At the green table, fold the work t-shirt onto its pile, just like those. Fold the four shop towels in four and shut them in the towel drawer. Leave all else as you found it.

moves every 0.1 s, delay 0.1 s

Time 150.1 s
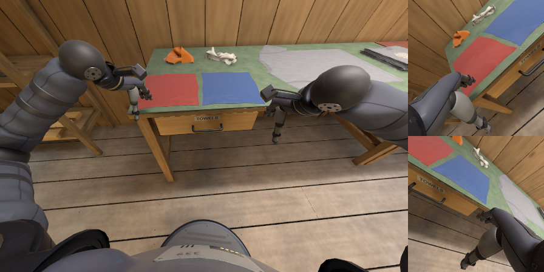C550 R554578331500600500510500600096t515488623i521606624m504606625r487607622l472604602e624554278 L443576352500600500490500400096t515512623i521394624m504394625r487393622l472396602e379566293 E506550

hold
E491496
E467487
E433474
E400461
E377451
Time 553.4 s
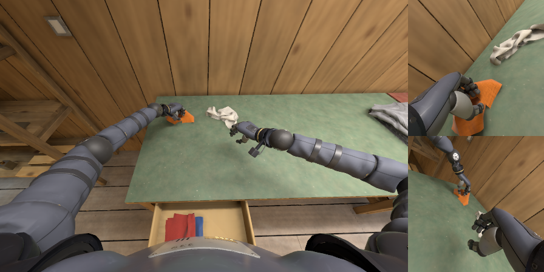C552 R537628352479594527444466576024t515527624i521567625m504566625r488567621l473569609e624576274 L464649410516596524449529419022t515471624i521434625m504434626r487434621l472432610e419588307 E500552

L506519503502503499500
L502516501
L501512499
L500505500
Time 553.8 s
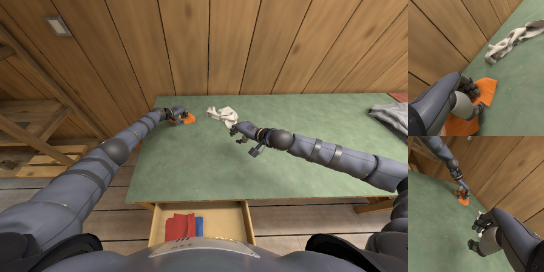C552 R537628352479594527444466576024t515527624i521567625m504566625r488567621l473569609e624576274 L466656411518595525448531421022t515471624i521434625m504434626r487434621l472432610e426591308 E500552

L499502500
hold
Lt499501501
hold
Lm500501499
L499501497t499502500
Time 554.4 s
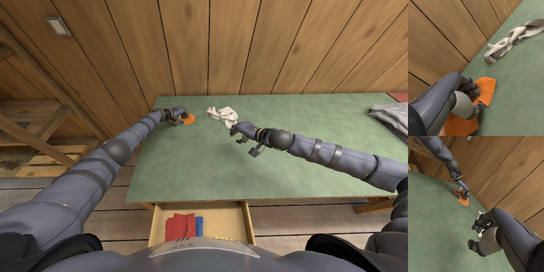C551 R537628352479594527444466576024t515527624i521567625m504566625r488567621l473569609e624576274 L466656411517595526447531421022t515471624i521434625m504434626r487434621l472432610e427592308 E500552

L500501493t499502500
L500501488500500501500
L501501485499500501500m500500501e477497495
L501502484496500503500t500503501e481492499
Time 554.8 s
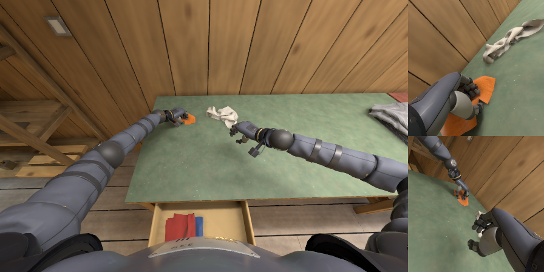C552 R537628352479594527444466576024t515527624i521567625m504566625r488567621l473569609e624576274 L466656406516595525447530421020t514470624i521434625m504435625r487434621l472432610e420592306 E500552

L501502486493500504500t500504501e488490502
L502502488491500505500t501504501
L501503491490500506500t501505501
L501502494492500505500t501505501
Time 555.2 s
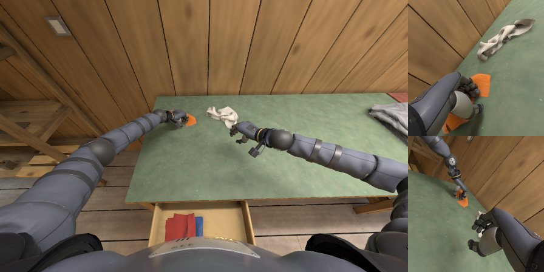C551 R537628352479594527444466576024t515527624i521567625m504566625r488567621l473569609e624576274 L466657402510598516446519418020t514470624i521435625m504435626r487434621l472432610e416589306 E500552

L501502496494500504500t501506501
hold
hold
L499501499t501505501
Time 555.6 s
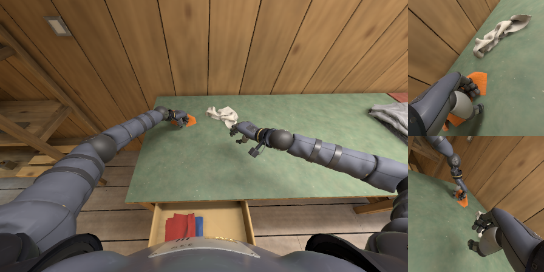C551 R536628352479594527444466576024t515527624i521567625m504566625r488567621l473569609e624576274 L467657400506599509445511417022t515471624i521434625m504435626r487434621l472432610e418586308 E500552

hold
Lt501504501
hold
hold
Lt501503500
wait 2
L500498500500499500500
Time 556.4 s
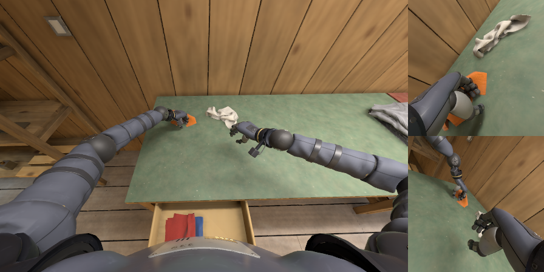C552 R537628352479594527444466576024t515527624i521567625m504566625r488567621l473569609e624576274 L466657400506599509445510417023t515473624i521435625m504435626r487434621l472432610e418586308 E500552

L501494501500497500500
L504490503499494500500t500501500
L506489505498492501500t499498500
L511492506498490501500t499497500
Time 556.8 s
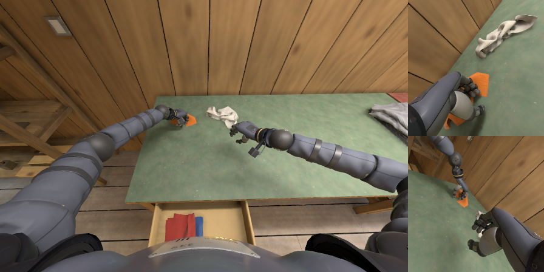C552 R537628352479594527444466576024t515527624i521567625m504566625r488567621l473569609e624576274 L467655400505600508450509414025t516475625i521435625m504435626r487434621l472432610e417585309 E500552

L513496507498489501500
L513501507498490501500
L509503507499491501500t500499500
L505507504500493501500
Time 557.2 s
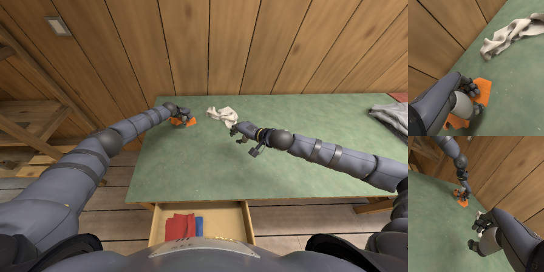C552 R536628352479594527444466576024t515527624i521567625m504566625r488567621l473569609e624576274 L472654403502600505465505406023t515472625i521434625m504435626r487434621l472432610e425583312 E500552

L502510501
L500510500500499500500
L500507500
hold
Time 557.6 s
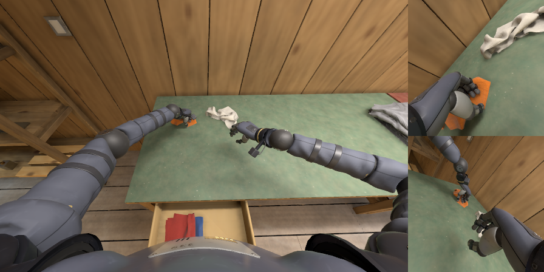C552 R537628352479594527444466576024t515527624i521567625m504566625r488567621l473569609e624576274 L473657404502600505468506405022t515472625i521435625m504435626r487434621l472432610e428585312 E500552

L500502499
hold
hold
L500502501t500496500i500503501m500505500r500504500l500505500
L501502502t500495500m500506500l500506500
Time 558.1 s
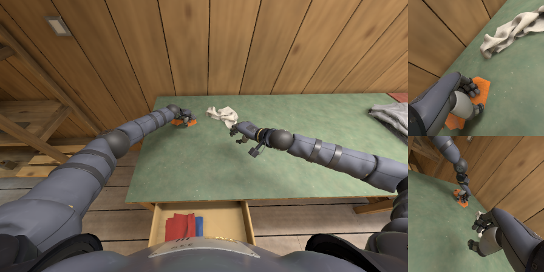C551 R537628352479594527444466576024t515527624i521567625m504566625r488567621l473569609e624576274 L473657404501600505468505405021t515471625i521435625m504436626r487434621l472433610e429585312 E500552

L501502503t500495500i500504500m500506500r500504500l500506500
L501502503t500495500i500507500m500506500r500504500l500506500
L501502503t500495500m500506500r500504500l500506500
L501502503t500495500i500506500m500506500r500504500l500506500
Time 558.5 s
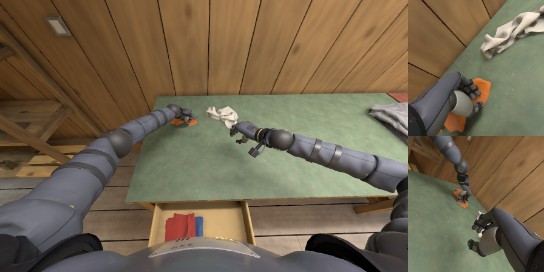C551 R537628352479594527444466576024t515527624i521567625m504566625r488567621l473569609e624576274 L473657405501600505468505405010t515466625i521440626m504443626r487439621l472440610e430585312 E500552

L501502503t500495500i500507500m500506500r500504500l500506500
L501502503t501495500i500507500m500506500r500504500l500506500
Lt501494500i500507499m500506500r500504500l501506499
Lt500494500i500506498m500505499r500504500
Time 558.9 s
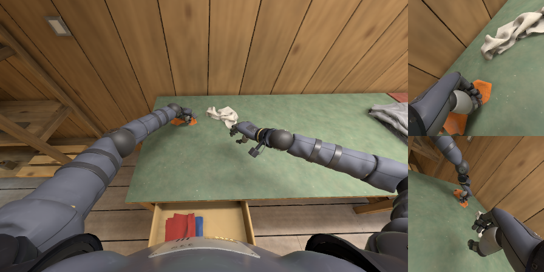C551 R537628352479594527444466576024t515527624i521567625m504566625r488567621l473569609e624576274 L474657406501600505468506405000t515461625i521448626m504450626r487444621l472447610e433584313 E500552

Lt500493499r500504500
Lt500493499i500502499r500505500l500501500
Lt502485494i499508497m501504498r500506500
Lt503473488i498515494m501507496
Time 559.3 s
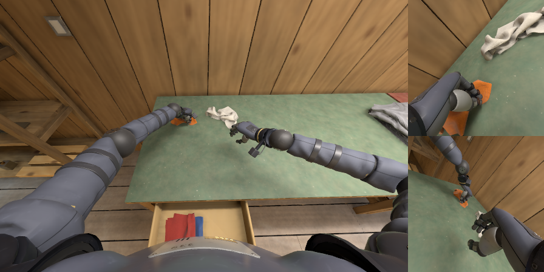C551 R537628352479594527444466576024t515527624i521567625m504566625r488567621l473569609e624576274 L474657406501600505468506405000t514458625i522449626m504453626r487451621l473451609e433584313 E500552

Lt505466481i497521490m501510494
hold
hold
hold
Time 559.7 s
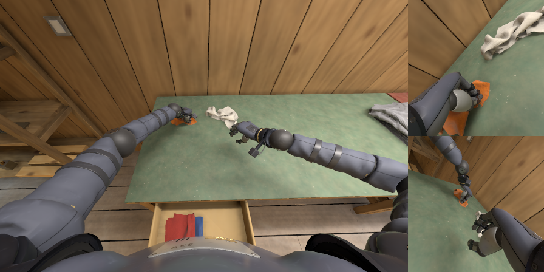C551 R537628352479594527444466576024t515527624i521567625m504566625r488567621l473569609e624576274 L474658406501600505468506405000t515453623i522449626m506454625r487453621l473451609e433585313 E500552

L499496499
L498491498
L498484497
L498480495e480489501
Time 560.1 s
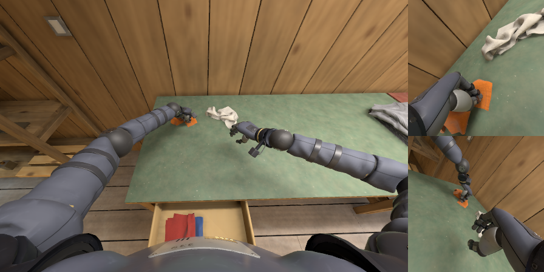C552 R536628352479594527444466576024t515527624i521567625m504566625r488567621l473569609e624576274 L473655405501600505468505405000t515453623i522449626m506454625r487453621l473451609e431584312 E500552

L497478494
L497479492
L498480492501500499500t500501500i498503499m498496500r500496500l500498500
L498481491l500496500
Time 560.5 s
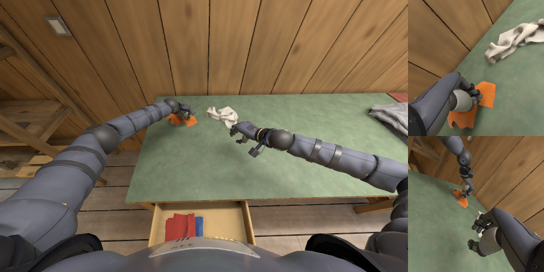C552 R537628352479594527444466576024t515527624i521567625m504566625r488567621l473569609e624576274 L472646402502600506468506405000t515453623i522448626m505454625r487453621l473451609e420579312 E500552

L498482491501500499500
L498484492501500499500t500495498i500506498m499498501
L498489493501500500500t500498499i500504498m500498501
L499493495501500500500t500501500i500503499m499497502
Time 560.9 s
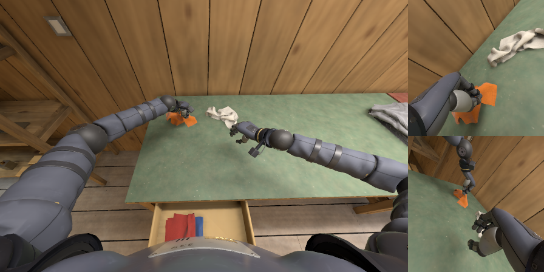C552 R537628352479594527444466576024t515527624i521567625m504566625r488567621l473569609e624576274 L472639399503600508468508405000t515454623i522447626m504452624r487450621l472447609e413577311 E500552

L500496497
Lt500501499m499497501
Li500503499
hold
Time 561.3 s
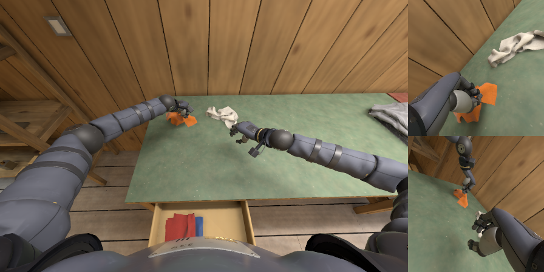C552 R537628352479594527444466576024t515527624i521567625m504566625r488567621l473569609e624576274 L471638398503600509468509406000t514456623i522447626m503451625r487450621l472447609e412577310 E500552

L500501500r500499500
L501503501502503499500t500504501i500497501m500496501r500495501l499496501
L502506501504506498500t500513501i500488501m499488501r500489501l499488501
L501510502506508498500t500520501i500483500m500484500r500486500l500488500
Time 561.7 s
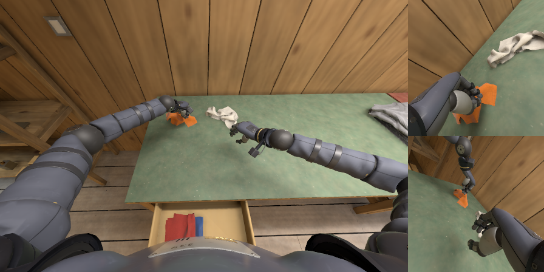C552 R536628352479594527444466576024t515527624i521567625m504566625r488567621l473569609e624576274 L472639399504599511465512407000t514460623i522445627m503445626r487445622l472443610e412578310 E500552

L502514502507510497500i499485500m501488499l501488500
L502516502507511496500i499491499m501491499r500491500
L502516503507511496500t501503500m501495500r500494500l500494500
L502516504507510496500e503504500
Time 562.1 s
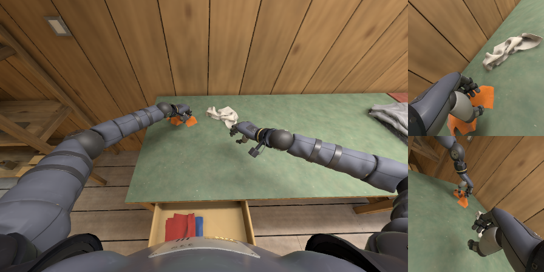C552 R537628352479594527444466576024t515527624i521567625m504566625r488567621l473569609e624576274 L473645400510598519453521414030t514476624i521431626m503432625r487433622l473431610e411581308 E500552

L503515505508509495500
L502514506507507496500i500501500
L501515505505505497500t500499501
L501513503503503498500
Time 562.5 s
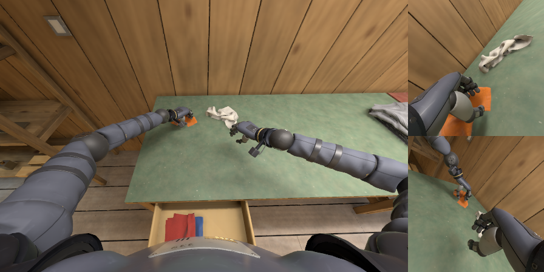C552 R537628352479594527444466576024t515527624i521567625m504566625r488567621l473569609e624576274 L474651403519595527445532423031t515476624i521431626m504430625r487430622l472429610e413583308 E500552

L501513501
L500510500
L501507500
L500503500
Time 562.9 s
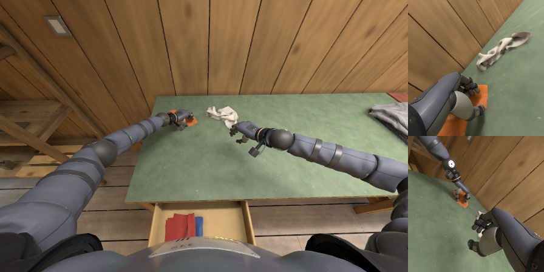C552 R537628352479594527444466576024t515527624i521567625m504566625r488567621l473569609e624576274 L475655403520594528444534424030t515475625i521431626m504430625r487430622l472429610e418590306 E500552

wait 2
Lt500501500
Lt500502500
L500502499
L500502495500501500500
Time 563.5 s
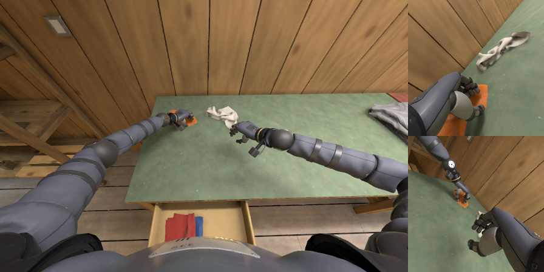C551 R537628352479594527444466576024t515527624i521567625m504566625r488567621l473569609e624576274 L475656403520594528444534424029t515475624i521431626m504430625r487430622l472429610e418590306 E500552

L500502490500502500500t501502500
L500501484500503500500t501503500
L500501480500504500500e481493495
L500501478500504500500e480491496
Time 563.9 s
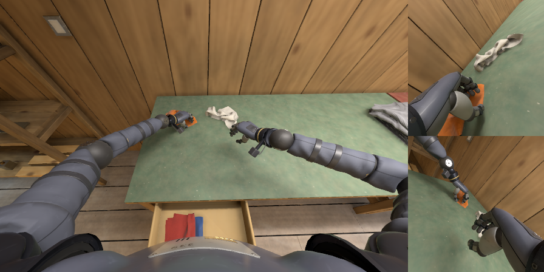C552 R537628352479594527444466576024t515527624i521567625m504566625r488567621l473569609e624576274 L475656398521594527441535427029t515474624i521431626m504430625r487430622l472429610e412589304 E500552

L500501477499503500500t501504501e480491495
L501501477499503500500
L501501477499503500500
L501501477500502500500t501504501e485506487
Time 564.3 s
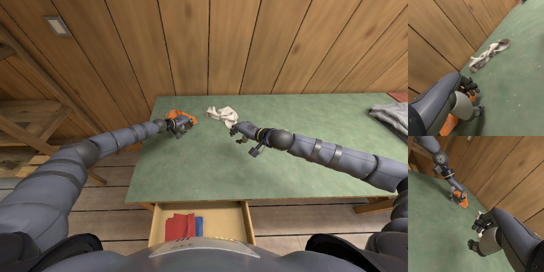C552 R536628352479594527444466576024t515527624i521567625m504566625r488567621l473569609e624576274 L475656390522594526439534429029t515475624i521431626m504430625r487430622l472429610e406586303 E500552

L501502478500502500500t501505501e486511484
L501502478500502500500
L502502478499502500500
L501502480
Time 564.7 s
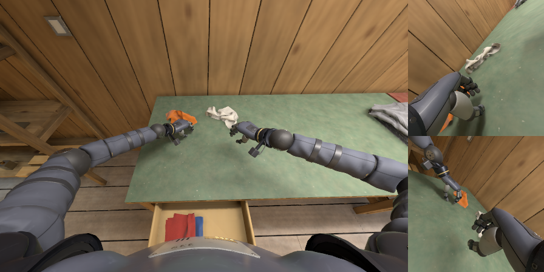C551 R537628352479594527444466576024t515527624i521567625m504566625r488567621l473569609e624576274 L475656380523594526436534431029t515475624i521431626m504430625r487430622l472429610e399590296 E500552

L501502482500501500500
L500502486500501500500
L501502490
Lt500505501
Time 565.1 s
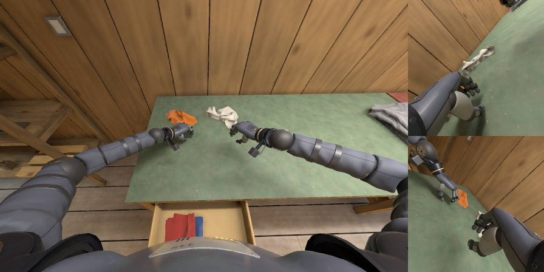C551 R537628352479594527444466576024t515527624i521567625m504566625r488567621l473569609e624576274 L476656374524594525435535432030t515475624i521431626m504430625r487430622l472429610e396593292 E500552

hold
hold
L500496503499497501500t501510500i500495500m500495500r500495500l500494500
L500490508498494501500t501511500
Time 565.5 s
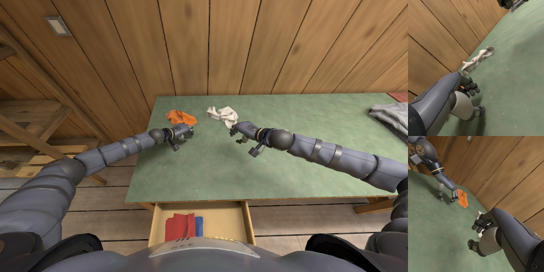C551 R537628352479594527444466576024t515527624i521567625m504566625r488567621l473569609e624576274 L476655374523594525436534432031t515476625i521431626m504430625r487430622l472429610e396593291 E500552

L500486515498490502500t500507500
L500486521498487502500t499499500
L500489525497485502500t499496500
L500492528497485502500t500495500
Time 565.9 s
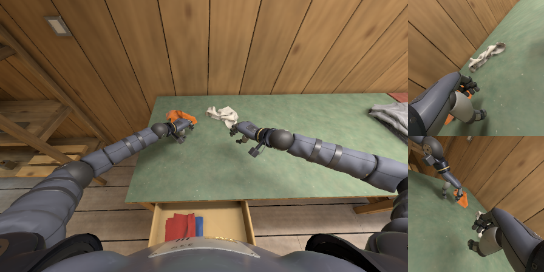C551 R537628352479594527444466576024t515527624i521567625m504566625r488567621l473569609e624576274 L476650381517595525446530421044t515484625i521426626m504425625r487425622l472423610e400597291 E500552

L501495530498485502500
L501496531498486501500
L500497531498486501500
L500498532499486501500
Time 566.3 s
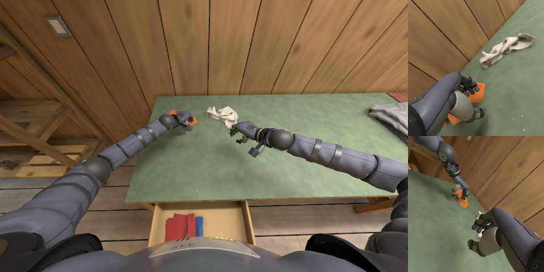C552 R537628352479594527444466576024t515527624i521567625m504566625r488567621l473569609e624576274 L476648393510597523464526410040t515481625i521426626m504425625r487425622l472423610e411600296 E500552

L500502531499487501500
L500505529500489501500
L500512520501492501500
L500517512501496500500
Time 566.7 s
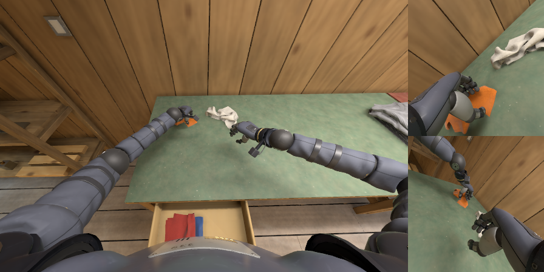C552 R537628352479594527444466576024t515527624i521567625m504566625r488567621l473569609e624576274 L475650406505597523480524405040t515480625i521426626m504425625r487425622l472423610e425598303 E500552

L499517505
L500512501
L500507499
hold
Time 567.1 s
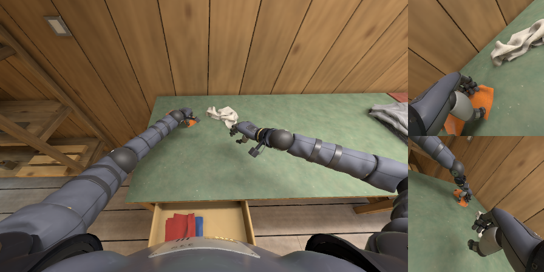C552 R537628352479594527444466576024t515527624i521567625m504566625r488567621l473569609e624576274 L475656408505597524482525405039t515480625i521426626m504425625r487425622l472423610e431598304 E500552

Lt500501500
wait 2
L500502496t500502500
L500502491
L500502485
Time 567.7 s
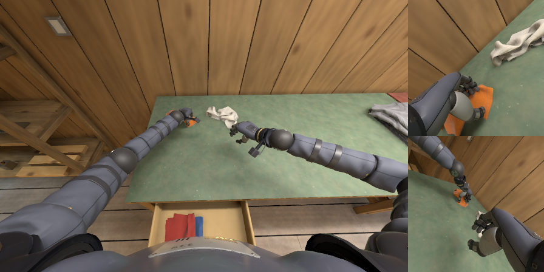C551 R537628352479594527444466576024t515527624i521567625m504566625r488567621l473569609e624576274 L475656407505597524482525405039t515479624i521426626m504425625r487425622l472423610e431599304 E500552

L499501481t500504500e484509490
L499501480e483508489
L500502480
L501502480t501503500
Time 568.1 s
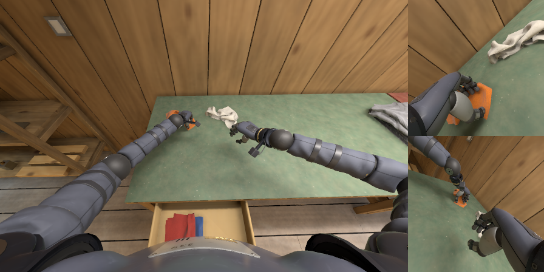C551 R537628352479594527444466576024t515527624i521567625m504566625r488567621l473569609e624576274 L476656400505597524482525405040t515480624i521426626m504425625r487425622l472423610e423603298 E500552

L500501480
L500502480499500500500
L500502480498500501500
L500502482498500501500
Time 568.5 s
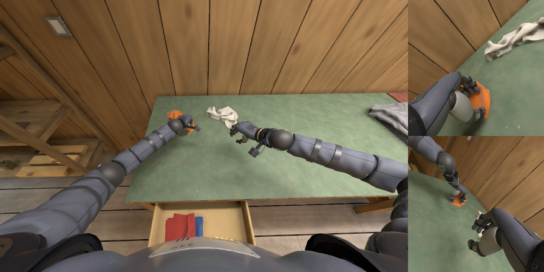C551 R537628352479594527444466576024t515527624i521567625m504566625r488567621l473569609e624576274 L476656391505597524482524405040t515480624i521426626m504425625r487425622l472423610e419607293 E500552

L500502484498500500500t500503501
L500501488498500500500
L500501492
L500502496
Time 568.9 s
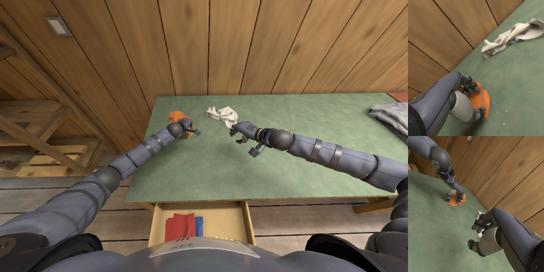C551 R537628352479594527444466576024t515527624i521567625m504566625r488567621l473569609e624576274 L476656386504598521482522404040t515481624i521426626m504425625r487425622l472423610e417608291 E500552

hold
hold
L499503500496500501500
L499503501492500501500
